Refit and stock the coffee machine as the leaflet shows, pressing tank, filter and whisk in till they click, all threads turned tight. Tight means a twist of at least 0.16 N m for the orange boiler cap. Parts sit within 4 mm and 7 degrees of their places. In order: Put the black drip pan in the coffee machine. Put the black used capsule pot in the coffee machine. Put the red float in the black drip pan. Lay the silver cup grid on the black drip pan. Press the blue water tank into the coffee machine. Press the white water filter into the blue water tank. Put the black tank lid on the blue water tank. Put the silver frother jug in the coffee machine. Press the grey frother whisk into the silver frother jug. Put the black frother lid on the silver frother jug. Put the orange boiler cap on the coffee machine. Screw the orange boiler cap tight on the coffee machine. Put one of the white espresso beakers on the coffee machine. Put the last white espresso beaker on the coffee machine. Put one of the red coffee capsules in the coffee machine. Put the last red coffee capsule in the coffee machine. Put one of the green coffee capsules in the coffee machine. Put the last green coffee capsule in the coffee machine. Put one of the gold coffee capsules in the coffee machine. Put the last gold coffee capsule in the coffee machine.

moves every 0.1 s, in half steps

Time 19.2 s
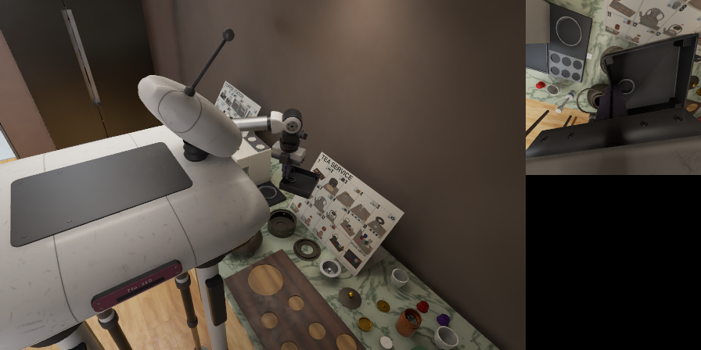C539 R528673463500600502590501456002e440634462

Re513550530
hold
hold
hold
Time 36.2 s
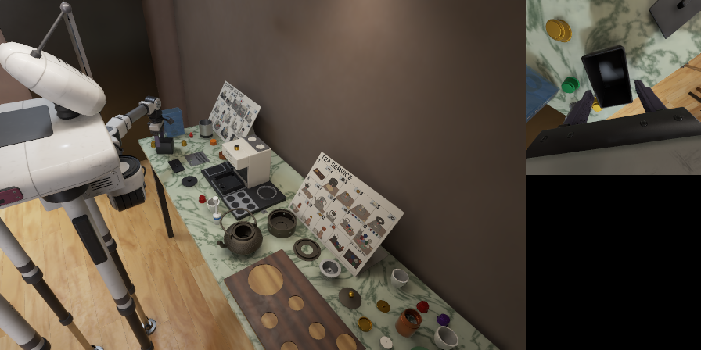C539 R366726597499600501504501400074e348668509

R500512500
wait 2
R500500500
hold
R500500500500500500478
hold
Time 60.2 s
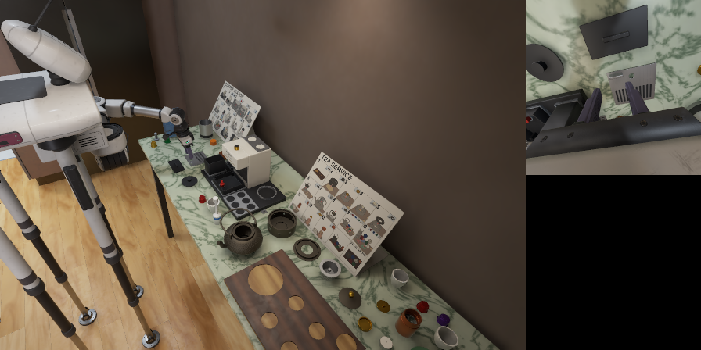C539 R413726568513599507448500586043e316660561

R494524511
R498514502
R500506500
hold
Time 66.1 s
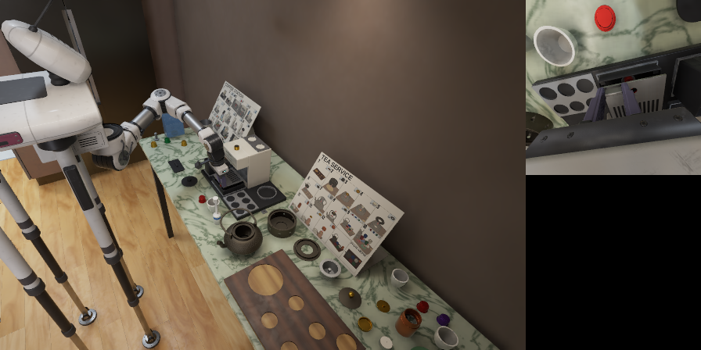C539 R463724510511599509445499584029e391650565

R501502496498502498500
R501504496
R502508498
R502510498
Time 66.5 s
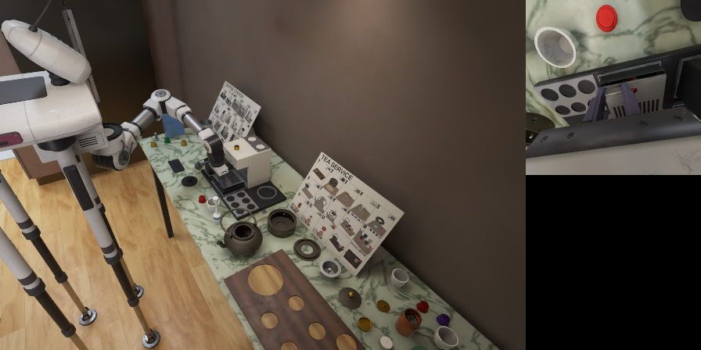C539 R463725510512599508446500584029e391651566

R500510500
R500508500
R500508500
R500508500
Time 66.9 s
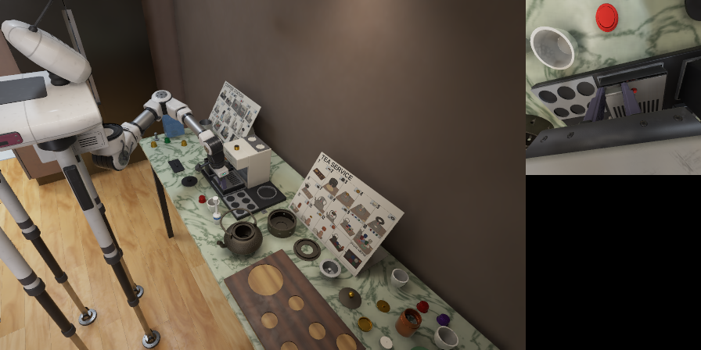C539 R463727510512599508446500584029e391652566

R500510500
R500508500
hold
hold
R500500500500500500510
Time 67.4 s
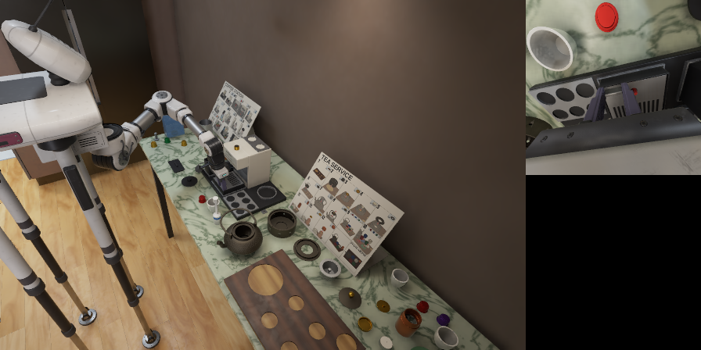C539 R463728510512599508446500584029e392653566

R500500500500500500509
hold
hold
hold
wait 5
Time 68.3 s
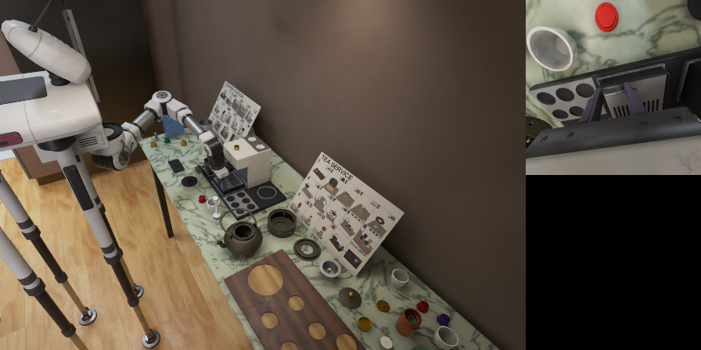C539 R463728510512599508446500584038e392653566

R498482500
R494464501
R485452514
R474448530
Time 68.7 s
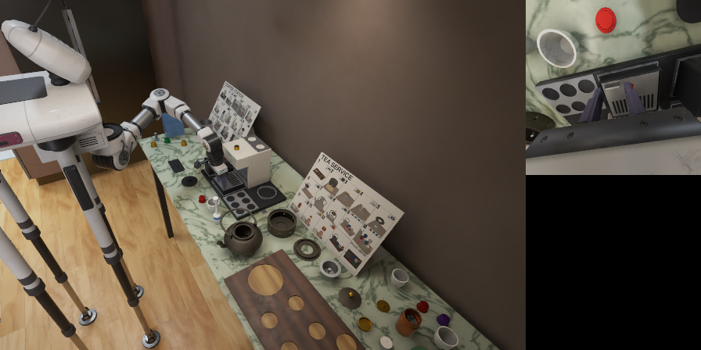C539 R462722511512599508446500584038e389649566

R457450556
R445454579
R436462594
R436468600
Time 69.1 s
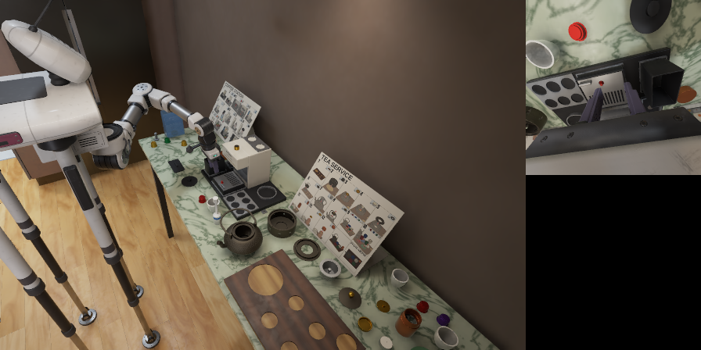C539 R451712526512599508446500584038e368646569

R434474602500498500500
R434476602500492500500
R432478603498476502500
R434480602498458502500
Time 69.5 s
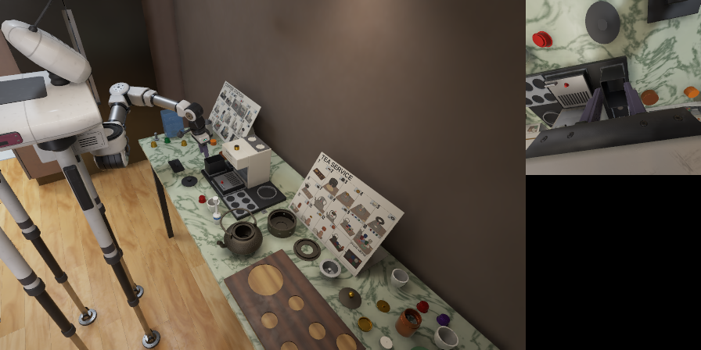C539 R436707548511599508440500580038e343646568

R442480592498442502500
R448482581498432502500
R454486569498430502500
R458488562497430503500
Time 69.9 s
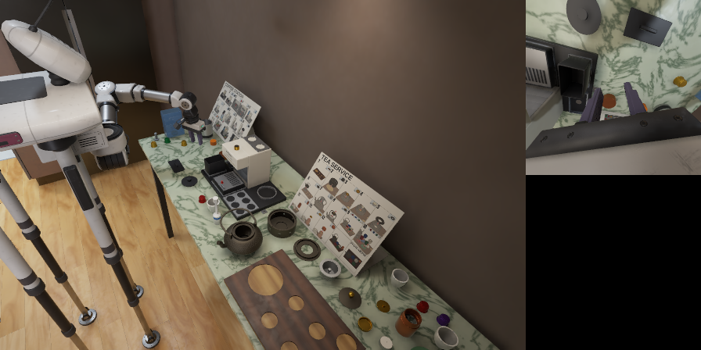C539 R425703565506599510410501544038e331643564

R461488557497430503500
R464488553498430500500
R466488550498430500500
R466488550498432500500e487506497
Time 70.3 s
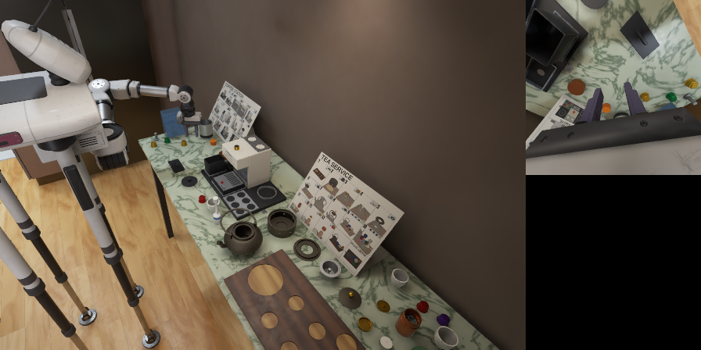C539 R417700577500600509400501494038e327640561

R467490548496432501500e486522503
R469492548496430499500e485514499
R469490546498430498500
R467488546498430498500
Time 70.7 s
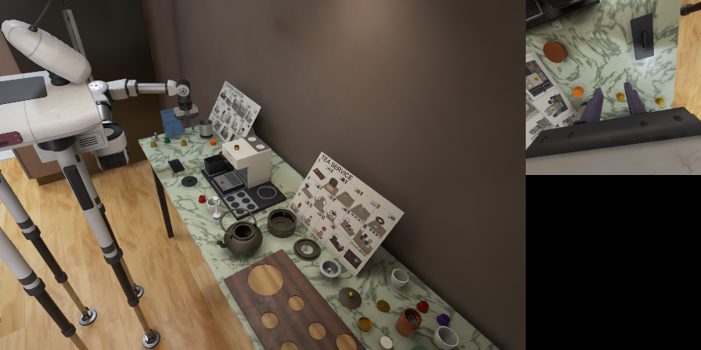C539 R410698587497600506416501445038e324642560

R467488548498430498500
R469490548498430498500
R469490548498432498500
R468490550500432498500
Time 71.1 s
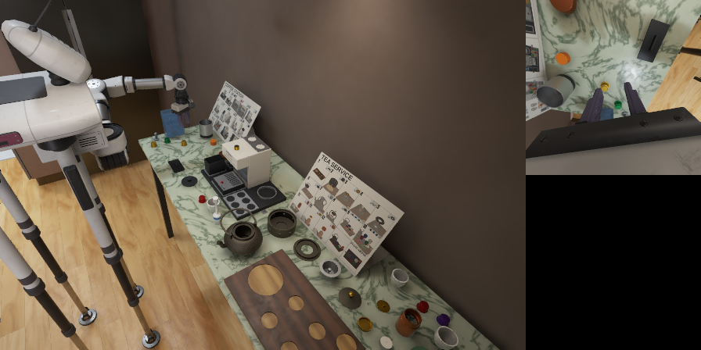C539 R403696597497600502454501411038e323639559

R466488552500430498500
R465488555500430498500e492516502
R462486559500432498500e493522506
R459488564500432498500
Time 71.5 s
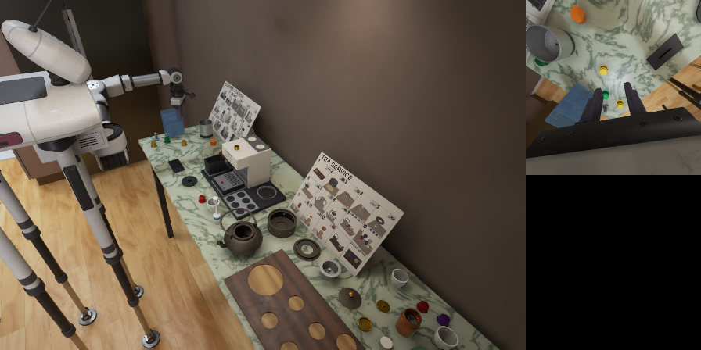C539 R396693609499600500504500400038e322641559

R453484576502432498500
R447482585502434498500
R439484595502450498500
R436488600502468500500
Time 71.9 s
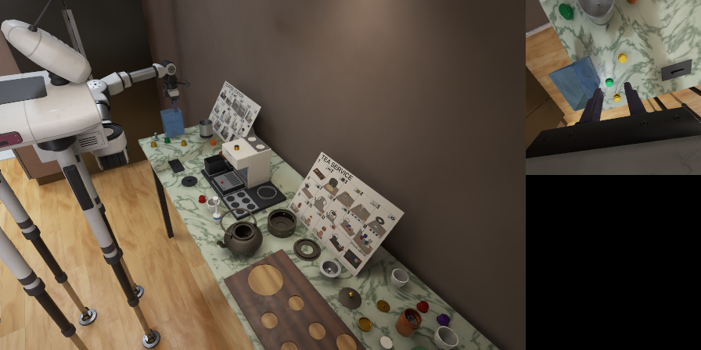C539 R384689626501600500548499412038e324641560

R441498595502484500500
R450508580
R463520557
R479528533
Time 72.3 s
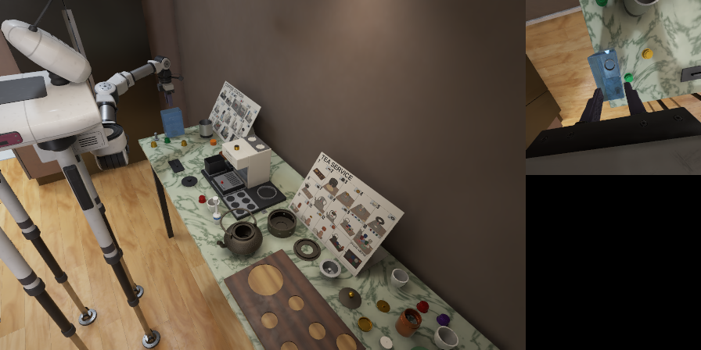C539 R373690643502600500555499417038e331645564

R493524514
R497516505
hold
R500504500
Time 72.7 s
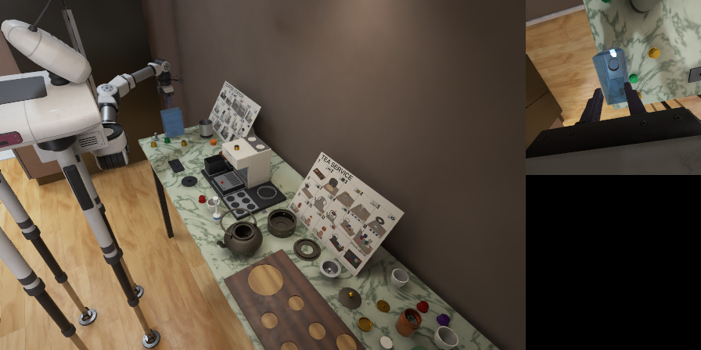C539 R372694645501600500554500416038e331647565

hold
hold
hold
R502510500500502502536
R506520499
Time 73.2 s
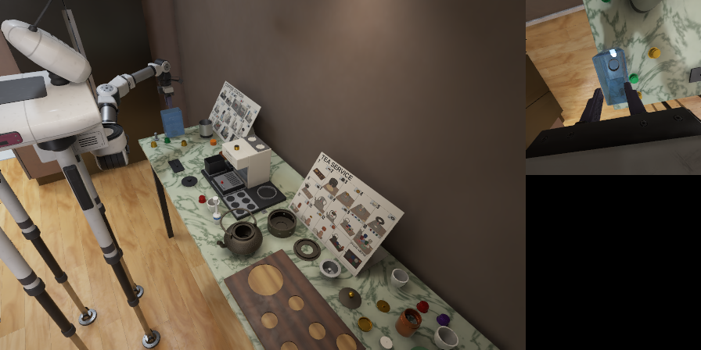C539 R372695645501600501554500416038e331647565

R508524498
R506524499500500502500
R502528500
R500532500
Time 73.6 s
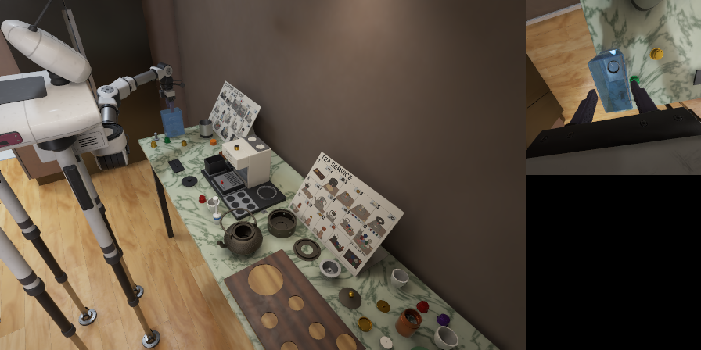C539 R373700645499600501554501416067e331649565

R500536500
R500538500
R500530500
R500518500
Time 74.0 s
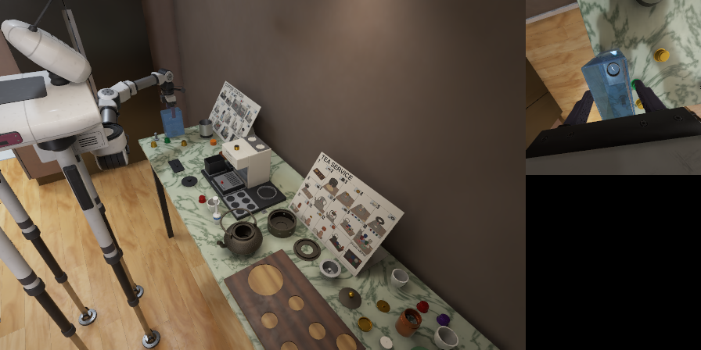C539 R373708645499600501554501416074e330653566

R500508500
R500502500
hold
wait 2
R500500500500500500472
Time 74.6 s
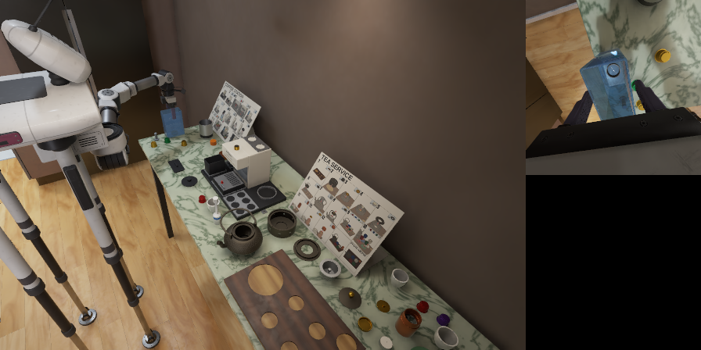C539 R373709645500600501554501416074e330653566

hold
hold
hold
hold
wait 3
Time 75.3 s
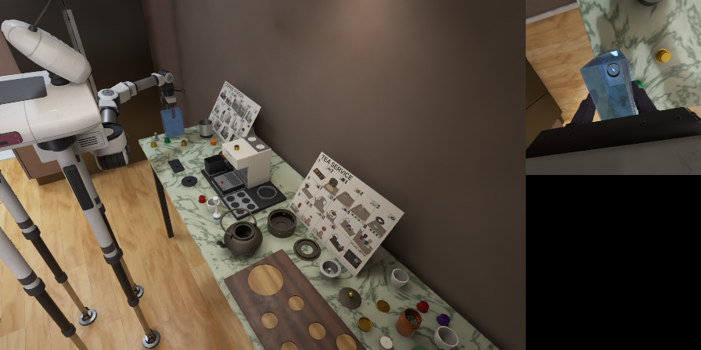C539 R373709645500600501554501416058e330653566

R500482500
R500462500
R507434496
R516416488
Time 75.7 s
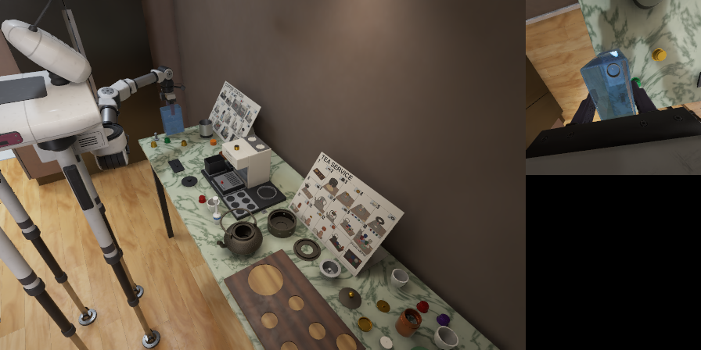C539 R373704645500600501554501416058e331650565

R530412479
R544418468
R562430454
R578438442
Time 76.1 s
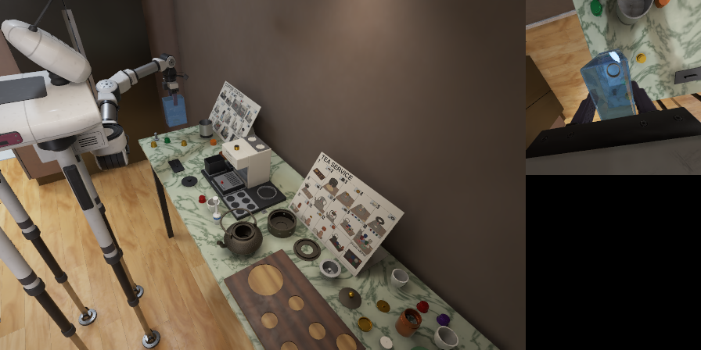C539 R383684638500600501554501416058e333641564

R588452434
R595466430
R597480430
R601486427
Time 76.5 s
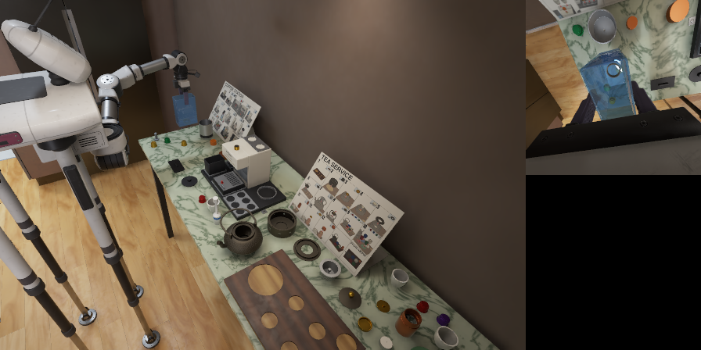C539 R403677623499600501554501416058e338634562

R599492426
R601496425
R601498427e547504510
R601500427e556512514
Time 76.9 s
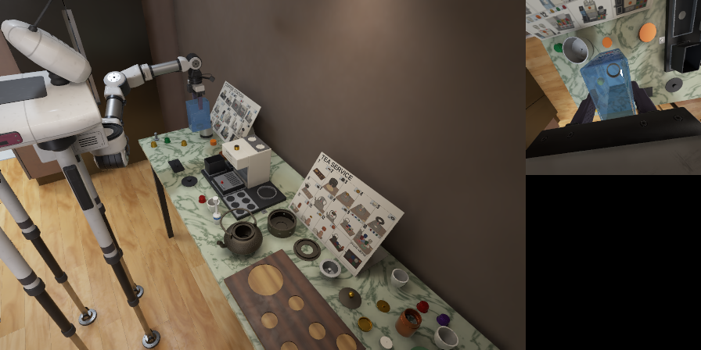C539 R424676608499600501554501416058e347633564

R599502428e559506510
R599500426e564498505
R599504426
R599510426500500500500
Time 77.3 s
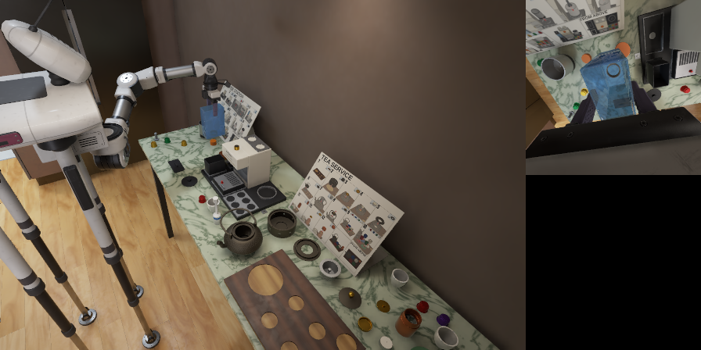C539 R445676592499600501554501416058e361633565

R599516428
R595524430
R588536434
R579548440
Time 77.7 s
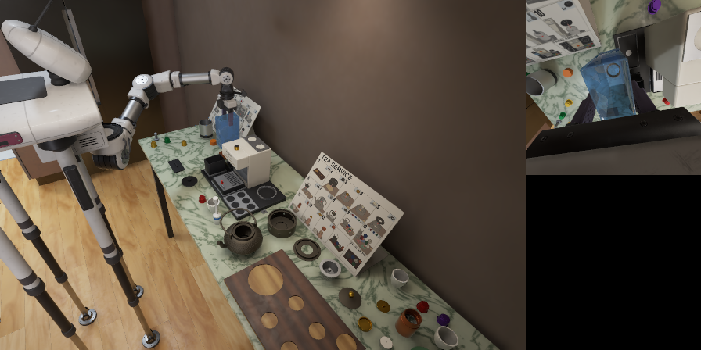C539 R466682577499600501554501416058e377635564

R562560454
R544564468
R522558481
R510544490
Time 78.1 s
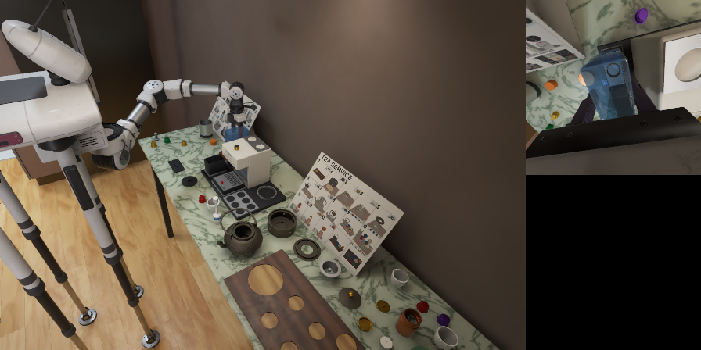C539 R476695569499600501554501416058e386640564

R503528497
R502516500
R500506500
R500502500
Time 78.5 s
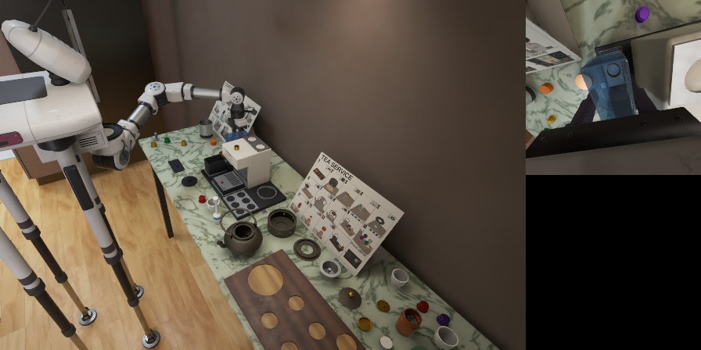C539 R476699569500600501554501416058e387642565

hold
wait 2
R500500498
R499502496
R499506496
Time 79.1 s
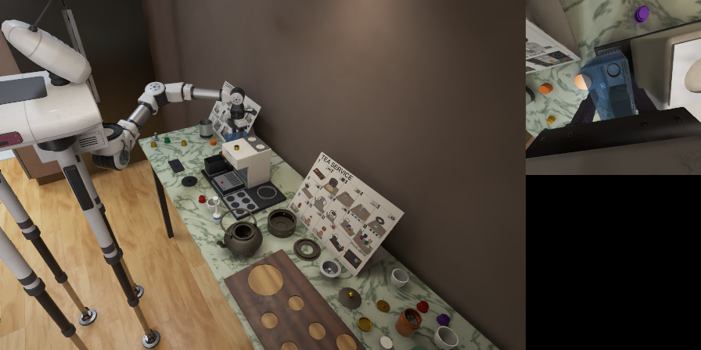C539 R476700569500600501554501416058e386643565

R500508498
R500508500
R500508500
R500510500
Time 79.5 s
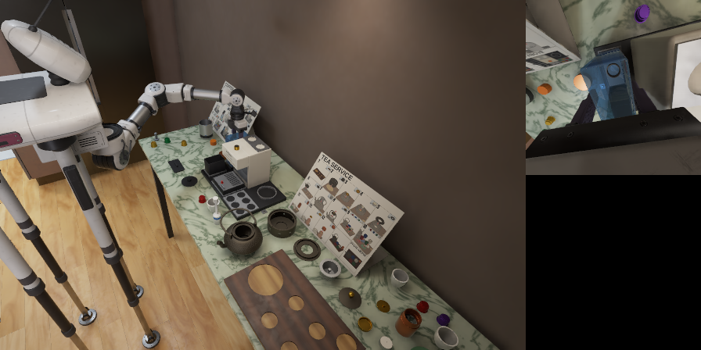C539 R476701568500600501554501416058e386643565

R500514500
R500518500
R500522500
R498526502498500498500
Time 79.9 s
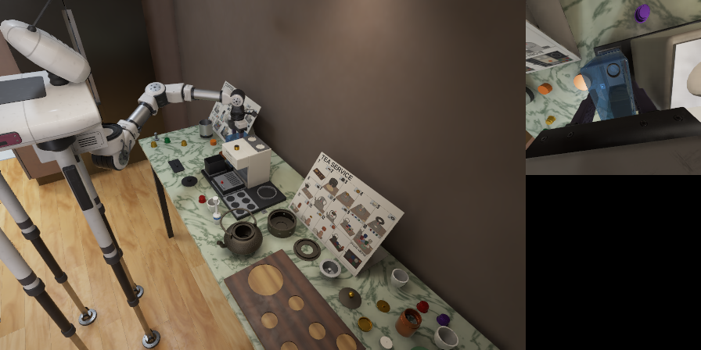C539 R476701568499600502554502416058e387643565

R498532502
R502502502500500500500
R500502502498500500500
hold
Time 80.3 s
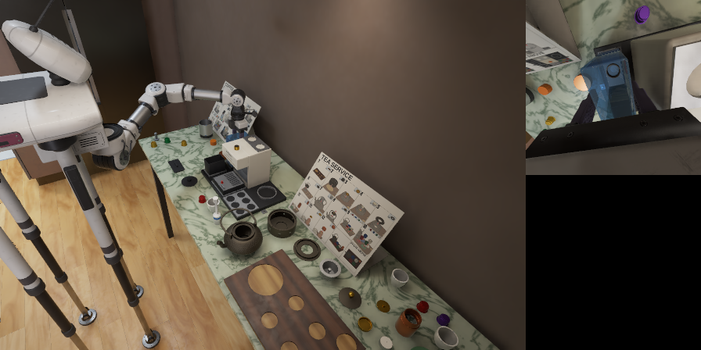C539 R477701568500600502554501416058e387643565

hold
hold
hold
R498500500498500500500
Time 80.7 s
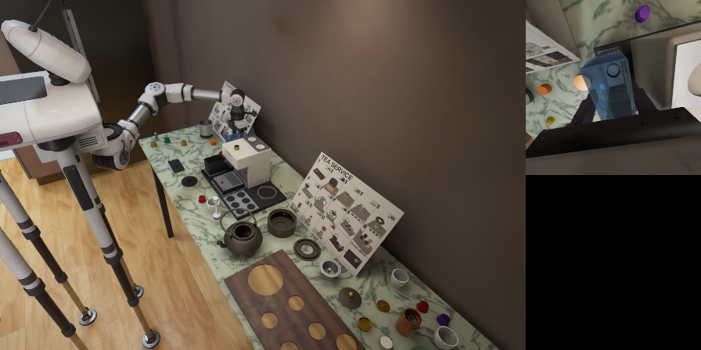C539 R476701568500600502554501416058e387643565

R498496500
hold
R502494498
hold
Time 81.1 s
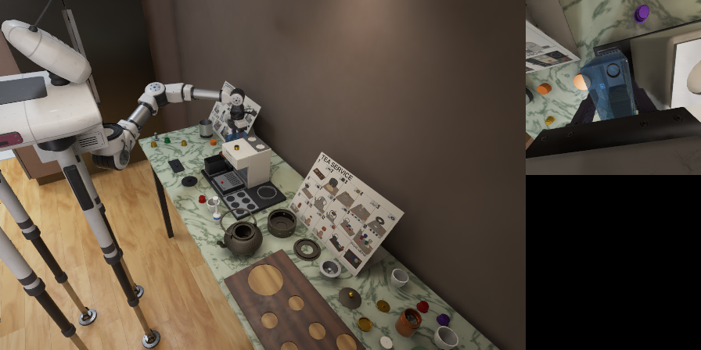C539 R476700568500600501554501416058e386643565

hold
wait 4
R500496500500500498500
R500498498
R498504498
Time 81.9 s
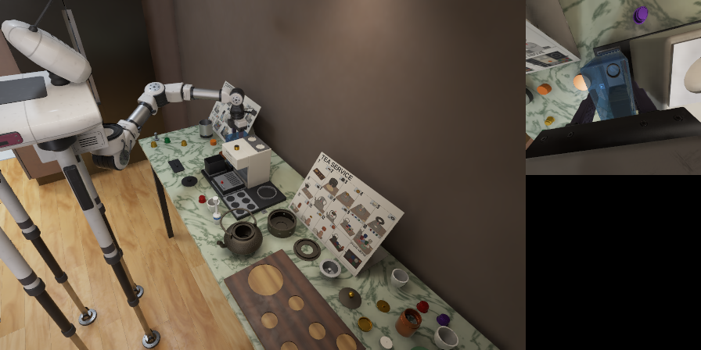C539 R476700568501600501554500416058e386643565

R500508500
R500510500
R500510500
R500514500
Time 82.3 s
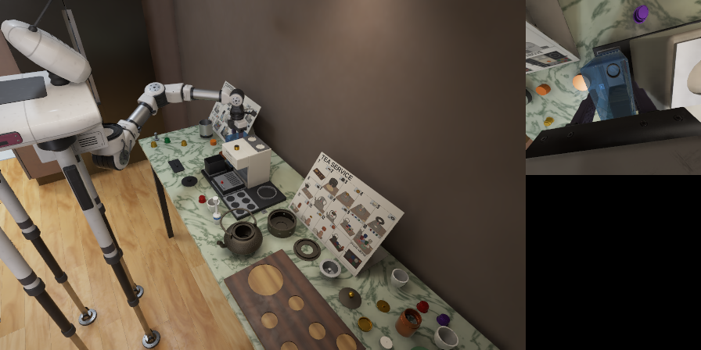C539 R476701568501600500554500416058e386643565

R500518500
R500522500
R500526498
R498530498
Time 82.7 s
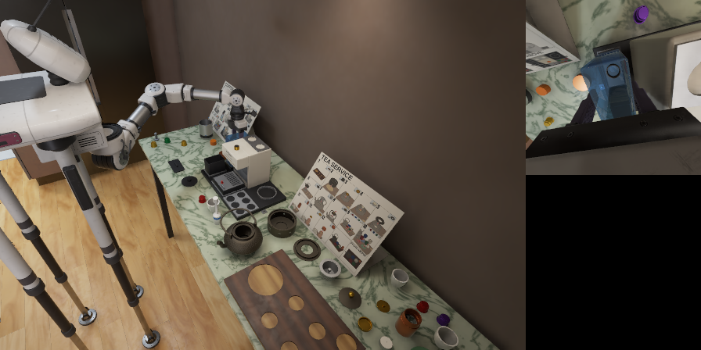C539 R477701568501600500554500416058e387644565

R500502500
hold
hold
hold
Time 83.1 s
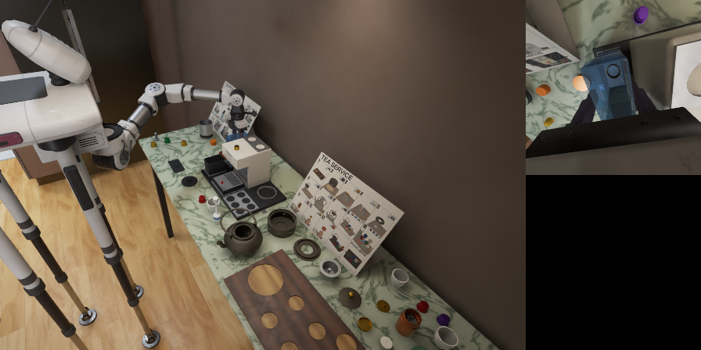C539 R477701568501600501554500416058e386643565

hold
hold
R498502498
R498504498
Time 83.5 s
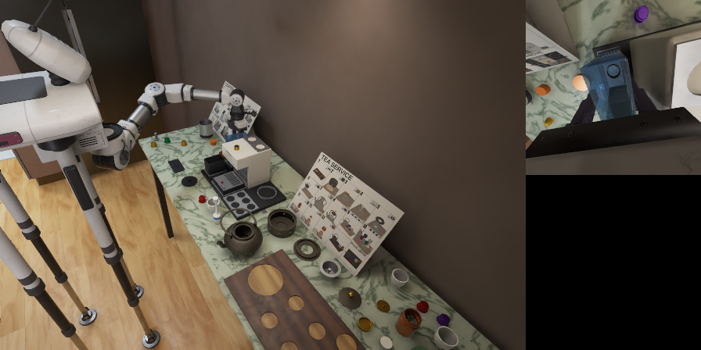C539 R476701568501600500554500416058e386643565

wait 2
R500502500
R500498500
R500496500
hold
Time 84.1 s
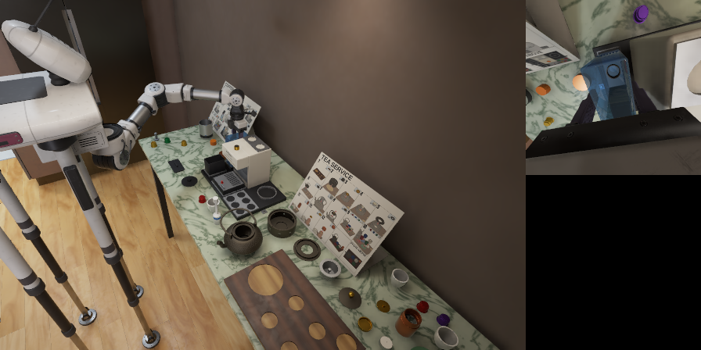C539 R476701568501600501554500416058e386643565

R500496500
R500496500
hold
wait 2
R502498500
